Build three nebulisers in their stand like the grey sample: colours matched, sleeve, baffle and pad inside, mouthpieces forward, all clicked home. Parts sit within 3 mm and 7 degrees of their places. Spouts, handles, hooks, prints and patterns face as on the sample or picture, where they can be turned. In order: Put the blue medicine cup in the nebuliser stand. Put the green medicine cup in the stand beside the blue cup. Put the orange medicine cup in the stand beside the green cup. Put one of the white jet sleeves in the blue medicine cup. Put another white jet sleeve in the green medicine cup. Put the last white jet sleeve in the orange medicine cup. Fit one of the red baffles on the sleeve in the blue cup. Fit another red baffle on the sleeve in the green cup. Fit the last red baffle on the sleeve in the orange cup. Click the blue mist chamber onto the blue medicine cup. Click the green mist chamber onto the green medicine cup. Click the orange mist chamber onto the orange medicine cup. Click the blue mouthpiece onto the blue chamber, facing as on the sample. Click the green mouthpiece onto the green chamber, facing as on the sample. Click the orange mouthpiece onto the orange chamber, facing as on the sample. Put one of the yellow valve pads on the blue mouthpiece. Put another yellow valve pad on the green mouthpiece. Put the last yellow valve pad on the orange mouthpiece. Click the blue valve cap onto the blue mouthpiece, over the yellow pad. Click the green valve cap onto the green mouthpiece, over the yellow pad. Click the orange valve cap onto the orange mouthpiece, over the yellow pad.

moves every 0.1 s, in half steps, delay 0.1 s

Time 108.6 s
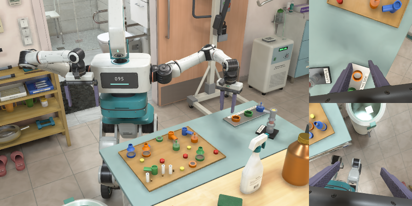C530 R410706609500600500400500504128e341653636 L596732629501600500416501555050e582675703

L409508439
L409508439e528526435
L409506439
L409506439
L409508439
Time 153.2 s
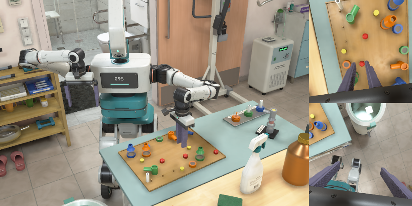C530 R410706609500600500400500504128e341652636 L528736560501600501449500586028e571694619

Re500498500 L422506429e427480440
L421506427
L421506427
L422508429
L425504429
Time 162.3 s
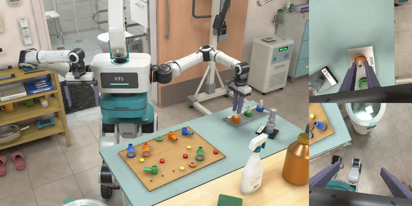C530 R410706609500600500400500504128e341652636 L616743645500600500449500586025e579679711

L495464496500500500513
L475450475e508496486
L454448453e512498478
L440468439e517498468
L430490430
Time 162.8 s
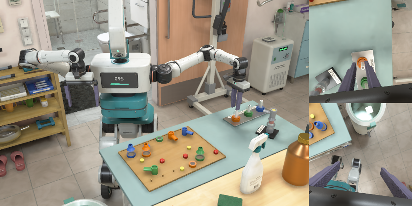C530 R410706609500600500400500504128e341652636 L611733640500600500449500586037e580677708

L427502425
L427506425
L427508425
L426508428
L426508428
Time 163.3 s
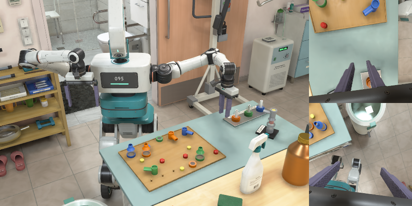C530 R410706609500600500400500504128e341652636 L590733620501600501449500586038e587678693

L427506425
L427506425
L427508425
L428508427
L428506427
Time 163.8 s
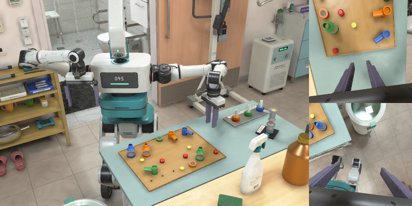C530 R410706609500600500400500504128e341652636 L570735599500600500449500586038e591688668

L427506425
L427508425e470532400
L425508426e465504406
L429506429e463492419
L436504436e464486431
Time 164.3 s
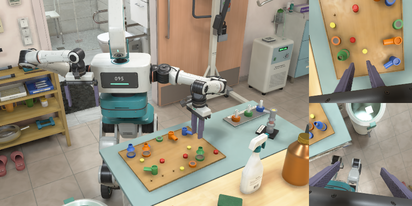C530 R410706609500600500400500504128e341652636 L549737579500600501449500586038e584698639

L448506448e469482446
Re501502502 L463504464e480482468
L477502479e489488483
L491500489e496496493
L498500497
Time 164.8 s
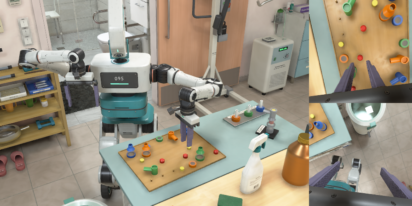C530 R410706609500600500400500504128e341652636 L536738566500600501449500586038e576694625

hold
hold
hold
hold
L500516500
L500534500
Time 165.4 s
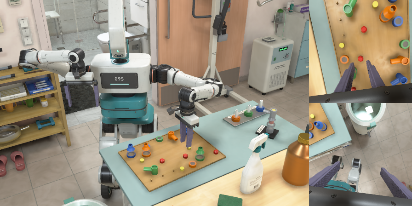C530 R410706609500600500400500504128e341652637 L536738566500600500449500586038e576694625

L503554501
L500568500
L500564500
L500550500
L500532500
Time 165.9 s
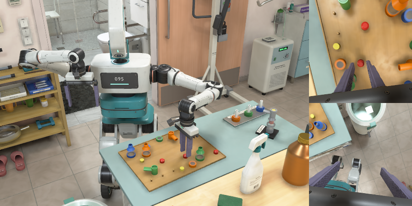C530 R410706609500600500400500504128e341652637 L536753566500600500449500586038e577698627

L500520500
hold
L500502500
hold
hold
L500500500500500500481
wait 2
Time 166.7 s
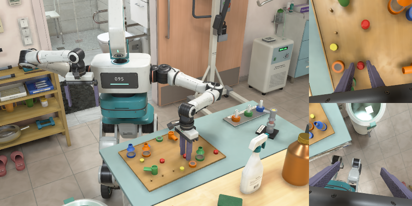C530 R410706609500600500400500504128e341652637 L536757566500600500449500586038e578700628

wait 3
L500500500500500500495
hold
hold
L500480500
L504458502
L520438516
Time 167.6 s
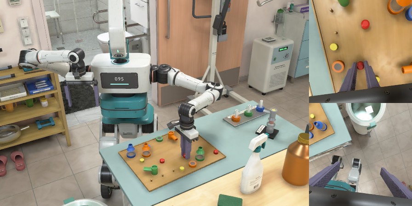C530 R410706609500600500400500504128e341652637 L536756566500600500449500586023e578700628

L538430535
L559446553
L574470565
L581484569
L583490571
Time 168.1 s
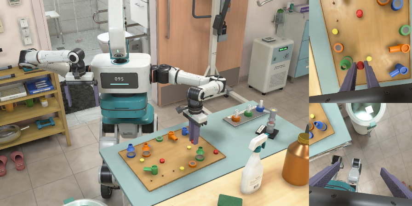C530 R410706609500600500400500504128e341652637 L549741577500600499449501586023e585695640

L581490572
L581492572
L583492571
L583490571
L583490571
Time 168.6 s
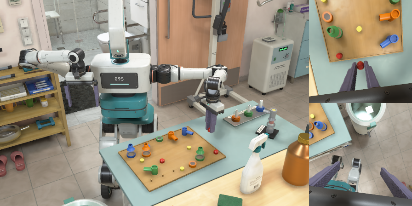C530 R410706609500600500400500504128e341652637 L572739597500600500450500586023e591691667

L583492571e494494577
L583492571
L583492571
L581492572e481466564
L583490571e480460555
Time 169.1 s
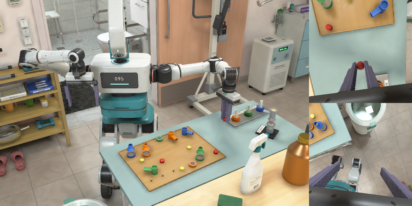C530 R410706609500600500400500504128e341652636 L595736617500600500449500586023e589688689

L581490569e481472545
L581492569e481472538
L583490571e483474530
L583490571
L583492571
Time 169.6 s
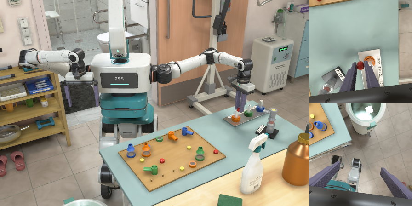C530 R410706609500600500400500504128e341652636 L618733637499600500449500586023e584679702

L583492571
L581492569
L581492569
L584494570
L580498568
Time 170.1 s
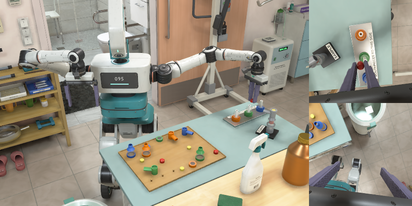C530 R410706609500600500400500504128e341652637 L641731656499600499449500586023e583678702

L570512558
L558524546
L534528528
L515526509
hold
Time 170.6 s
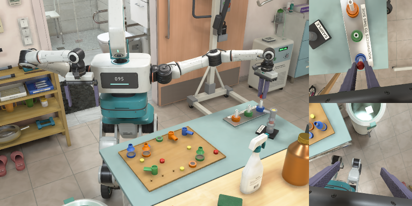C530 R410706609500600500400500504128e341652637 L658735671500600500449500586023e587679692

L501504497
hold
hold
L500506500
L500514500
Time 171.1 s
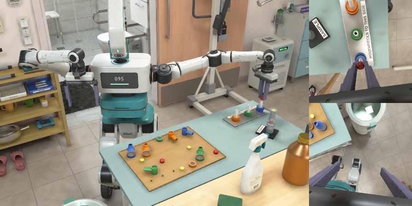C530 R410706609500600500400500504128e341652637 L659737671500600500449500586023e587680692

L500520500
L498520501
L500516500
L500510500
hold
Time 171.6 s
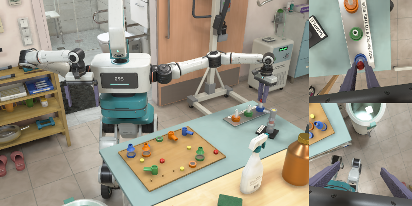C530 R410706609500600500400500504128e341652637 L659741671500600500449500586023e587682693

hold
L500502500500500500511
hold
hold
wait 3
L500500500
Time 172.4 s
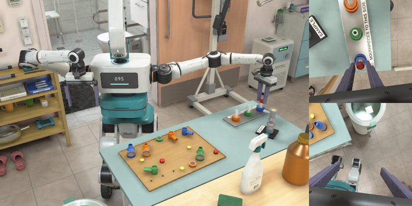C530 R410706609500600500400500504128e341652637 L659742671500600500449500586034e587682693

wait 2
L500480500
L496458498e503490493
L478442483
L457438466500500500504
L436456451
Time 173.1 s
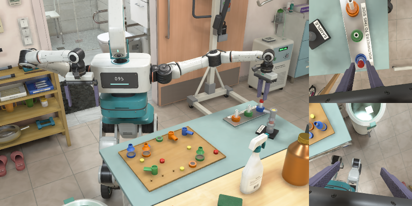C530 R410706609500600500400500504128e341652636 L657734669500600500449500586034e587679694

L419482440e478480544
L415500436e480482539
L412506435
L411508433
L412508432
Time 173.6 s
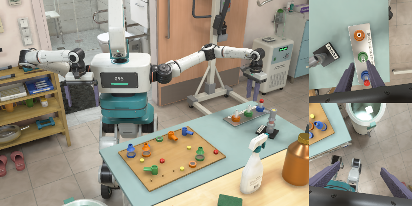C530 R410706609500600500400500504128e341652636 L635728654501600501450500586038e581674704

L412508432
L412508432
L412508432e509508485
L412508432
L412506432
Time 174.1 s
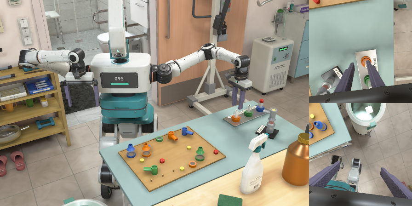C530 R410706609500600500400500504128e341652636 L611730635501600501449500586038e582674704

L413508434
L413508434
L413506434
L413506434
L413508434e524538421
